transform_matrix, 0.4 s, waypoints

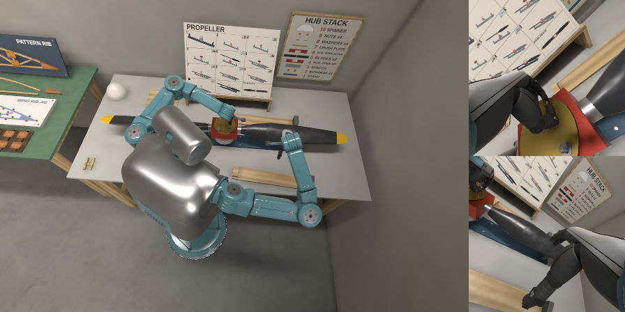R 450 -289 293, 0 0 -100, 97 26 0, 96, tips 15 -22 118, 21 115 118, 4 117 120. L 517 53 167, 0 0 -100, -86 -51 0, 8, tips 19 -31 106, 18 -62 107, 6 -44 65. Base. Camera -155 -367 1199, 42 23 -88, 55 -83 4
right matrix: -0.259 0.966 0.000 0.450 0.966 0.259 0.001 -0.289 0.001 0.001 -1.000 0.293; gripper: 0.096; thumb: 0.015 -0.022 0.118; index: 0.021 0.115 0.118; middle: 0.004 0.117 0.120
left matrix: 0.514 -0.858 -0.002 0.517 -0.858 -0.514 -0.004 0.053 0.002 0.003 -1.000 0.167; gripper: 0.008; thumb: 0.019 -0.031 0.106; index: 0.018 -0.062 0.107; middle: 0.006 -0.044 0.065
base: 0.000 0.000 0.000

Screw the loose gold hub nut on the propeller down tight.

right matrix: -0.259 0.966 0.007 0.451 0.966 0.259 0.002 -0.289 0.000 0.008 -1.000 0.293; thumb: 0.015 -0.023 0.118; middle: 0.004 0.117 0.119
left matrix: 0.949 -0.315 -0.010 0.513 -0.315 -0.949 0.002 0.050 -0.010 0.001 -1.000 0.167; thumb: 0.019 -0.030 0.106; index: 0.018 -0.063 0.107; middle: 0.006 -0.044 0.070
